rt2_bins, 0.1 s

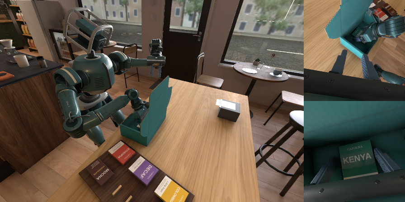R 535 -89 19, 55 5 -83, 8 -100 -1, 91. L 454 104 233, 36 -59 -72, -86 -52 -1, 35. Base. Camera 830 -595 593, -41 72 -57, 86 51 3

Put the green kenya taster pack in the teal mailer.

0 128 128 128 128 128 128 43 128 128 128 128 128 128 173 128 128 128
